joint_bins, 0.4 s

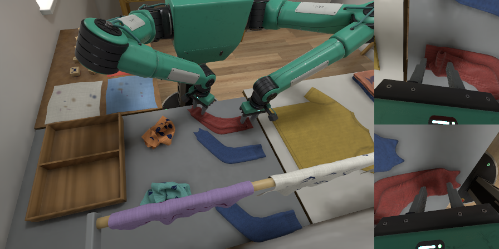R joints 115 21 -127 136 -92 55 -17, 350 -87 39, 0 0 -100, -83 -56 0, 42. L joints 111 30 -125 121 -85 61 -96, 461 119 39, 0 0 -100, 0 -100 0, 43. Torso joints 531. Base. Camera 826 -283 719, -50 15 -85, 24 97 3

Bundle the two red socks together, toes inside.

127 127 126 128 126 127 130 98 128 127 127 128 127 127 129 99 136 128 128 128
